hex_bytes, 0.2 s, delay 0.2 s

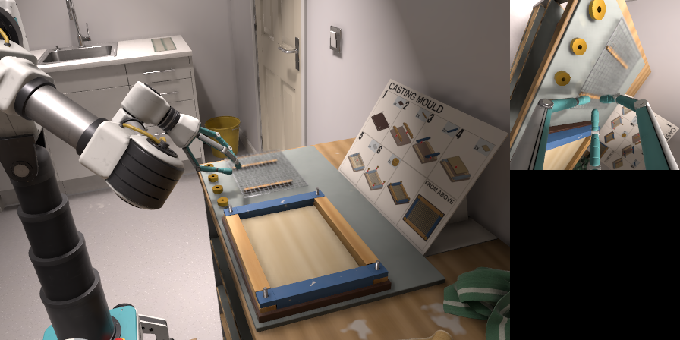R -88 517 1013, 67 72 18, 69 -69 20, 23, tips 0 -18 199, 15 9 199, -16 9 200. Base. Camera 1459, -3 47 88, 100 6 0

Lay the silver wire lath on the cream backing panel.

8487E88127D98047F9DCE800800800800800800800800800800804800
